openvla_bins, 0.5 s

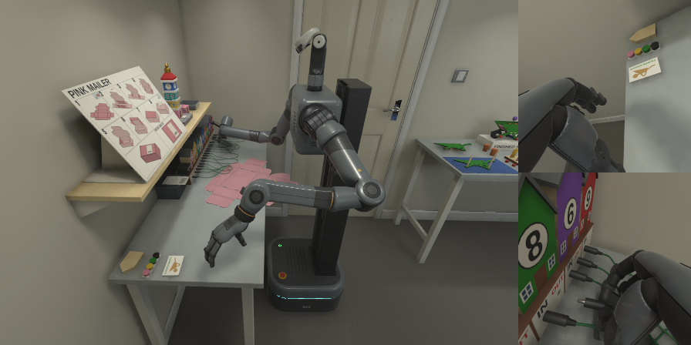R -283 -225 1784, -39 78 50, 13 -49 86, 0, tips 17 33 108, 25 54 109, 6 45 63, -14 43 56. L -104 248 807, 1 86 50, 89 -24 39, 96, tips 17 13 122, 29 -106 123, 6 -107 125, -18 -107 121. Base. Camera 743, 0 -86 -51

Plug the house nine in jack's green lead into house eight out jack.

126 129 129 128 130 129 1 128 128 128 128 128 128 128 128 128 128 128 128 128 128 128 128 128 128 255 128 128 128 128 128 128 128 128 128 128 128 128 128 128 128
